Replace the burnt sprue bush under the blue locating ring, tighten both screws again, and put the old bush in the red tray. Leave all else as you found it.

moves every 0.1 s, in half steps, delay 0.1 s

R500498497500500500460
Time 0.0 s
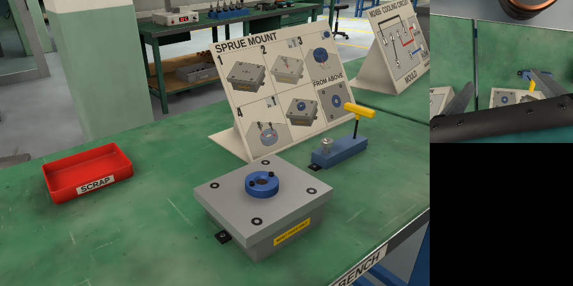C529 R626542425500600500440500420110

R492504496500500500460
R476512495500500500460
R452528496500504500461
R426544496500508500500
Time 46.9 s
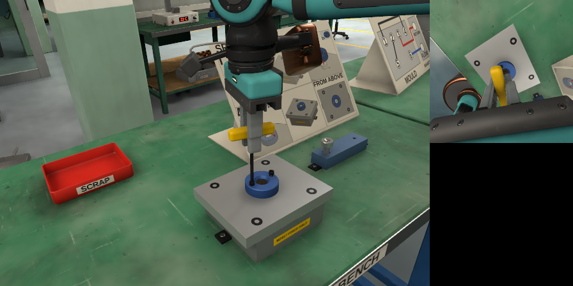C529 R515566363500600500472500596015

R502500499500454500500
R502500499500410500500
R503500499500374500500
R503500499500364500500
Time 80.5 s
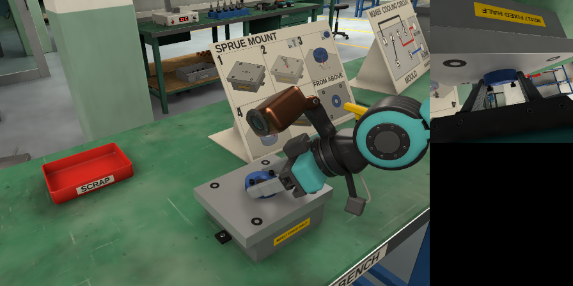C529 R518587367429559539452500412059

R503498499500500500490
R503498499500500500490
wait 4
R501482498500502500500
R501464498
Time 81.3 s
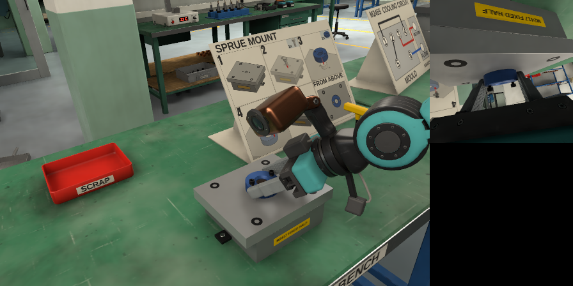C529 R518587367429559539452500413059

R498446499
R494442499502502501500
R468456498
R438474495
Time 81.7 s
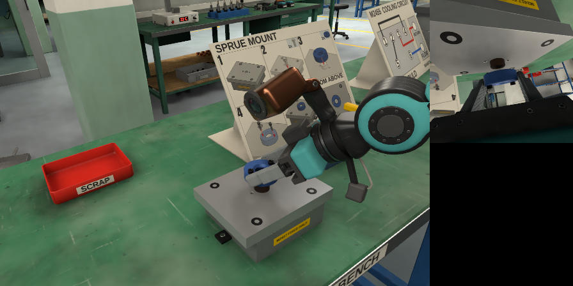C529 R517579367430559540451500413059

R413494492
R408508490499498502500
R429526491
R460542495501496503500
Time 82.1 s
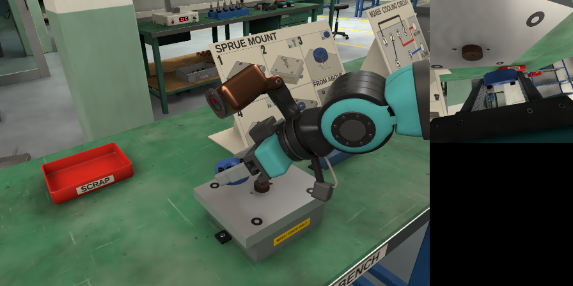C529 R503579366430559540451500413059

R484544497
R499534497
R501520498500500500500
R503506499
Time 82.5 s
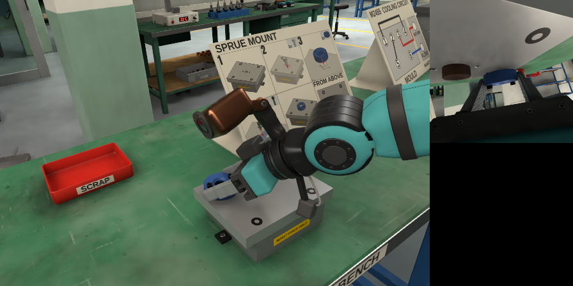C529 R500586366429558539452500412059

hold
hold
R503498499500500500521
hold
hold
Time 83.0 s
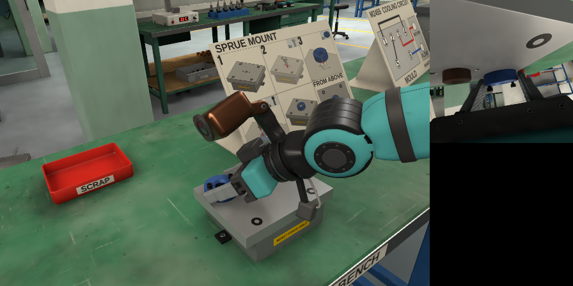C529 R500587366429559539452500412072

hold
R504488497
R512472495
R529452490
R557438488500502500500
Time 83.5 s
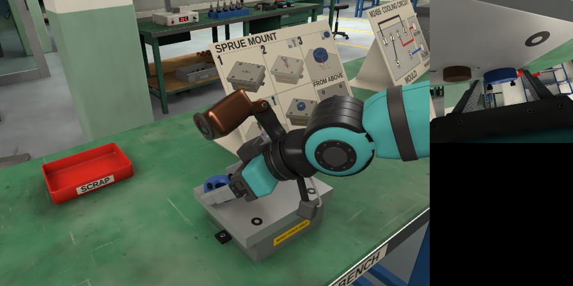C529 R500585366429559539452500412080

R582448491
R601474498500504500500
R591508509498504499466
R562538514499504497500
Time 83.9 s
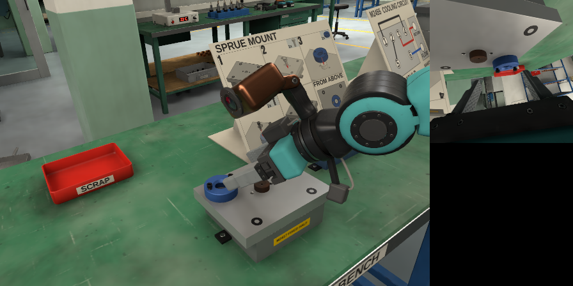C529 R512577364429558540451500413080

R526548515
R503546512
R494532508500502500500
R496518505
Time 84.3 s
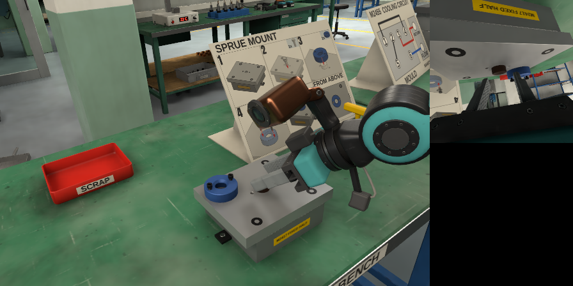C529 R519585367431559541449500414046

hold
R500500500
hold
hold
R501498498500500500460
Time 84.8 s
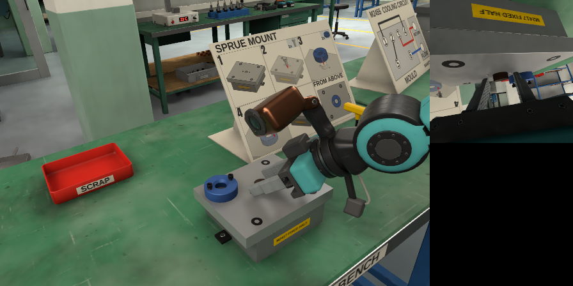C529 R518587367431559541449500414046

R501498498500500500460
R501498498500500500460
hold
hold
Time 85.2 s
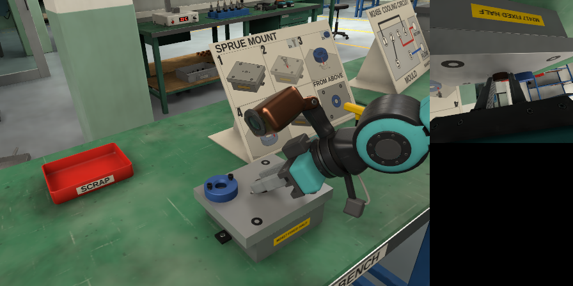C529 R518587367431559541449500414027

hold
R502476501
R502454501
R503420499
R500402500
R484394506
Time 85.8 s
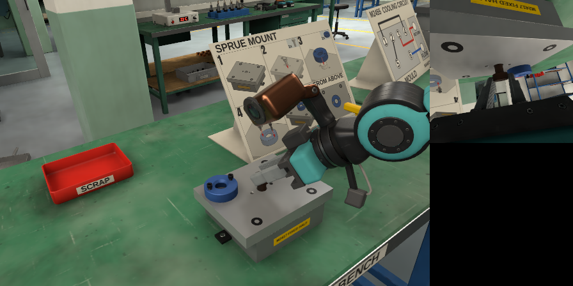C529 R518579367431560541449500414027

R462404516500498500500
R427436531
R397468544499498497500
R378492552498498495500
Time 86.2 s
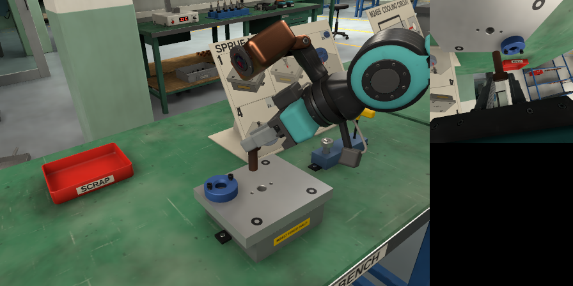C529 R513565370431560541449500414027

R372504554496496494500
R373508553496496494500
R376514552496498494500
R376518552496498494500
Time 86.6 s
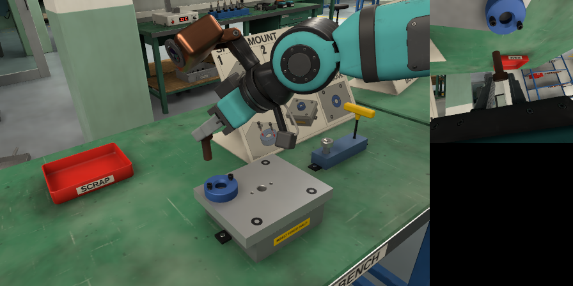C529 R489566380433564538451500413027

R375522554496498494500
R376522555496498494500
R376522553496498494500
R377522553496498494500
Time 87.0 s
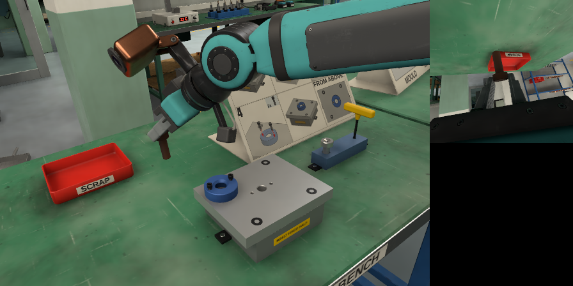C529 R470569388436568536452500413027

R378522552497498492500
R377524554496498494500
R378522553498498495500
R384520551497498497500
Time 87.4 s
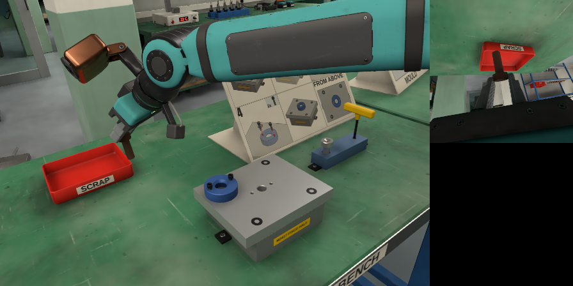C529 R446574398439572533453500412027

R395516545499498497500
R418512536499500497500
R445508525
R471502514
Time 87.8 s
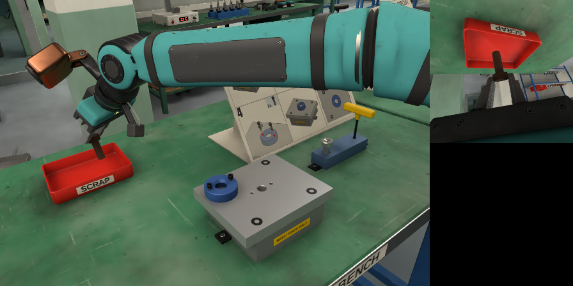C529 R428578406441574531453500412027

hold
hold
hold
hold
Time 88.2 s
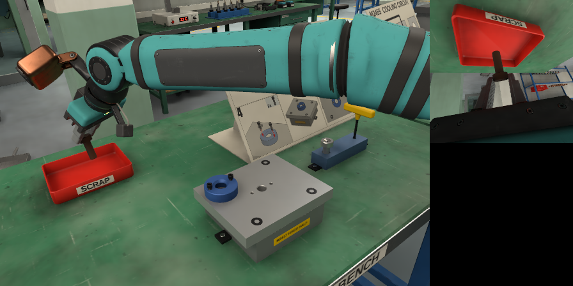C529 R425578407441574532453500412027

hold
hold
hold
R504494501
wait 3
R503512499500500500509
R500530500
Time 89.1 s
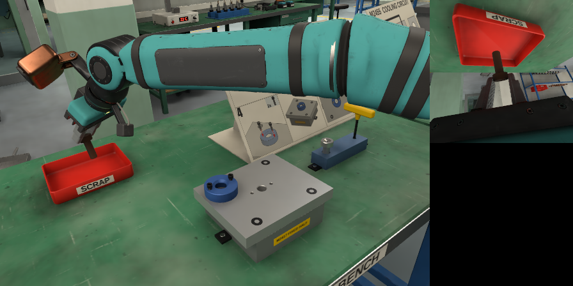C529 R426578407441574532453500412027

R500552500
R499560502
R499554502
R500542500
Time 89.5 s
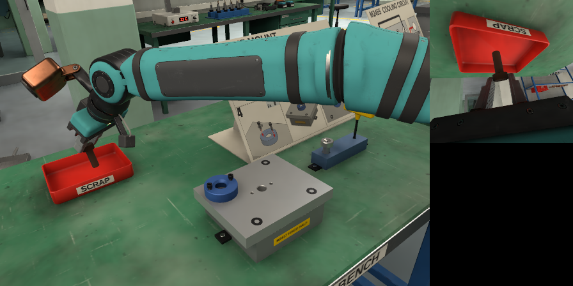C529 R425585407441574532453500412027

R500526500
R499516502
R493508506
R485504511
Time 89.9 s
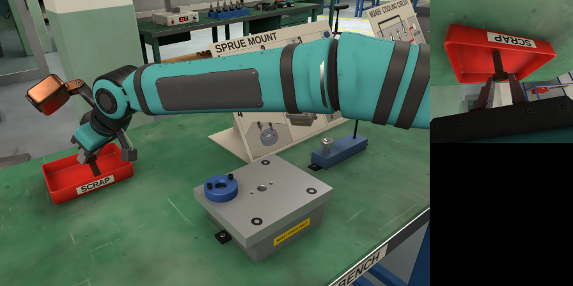C529 R425592408441574532453500412028

R475508514
R469514518
R467522517500500500509
R467528517
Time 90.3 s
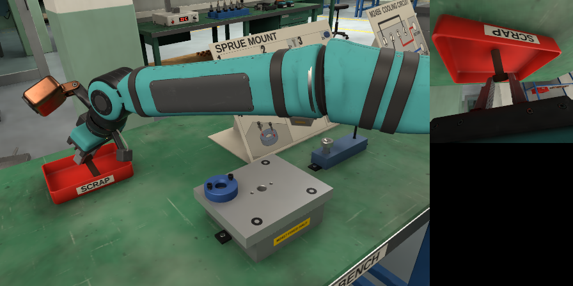C529 R421593410441574532453500412028

R473528515
R480528512499500502509
R488522508
R493514506
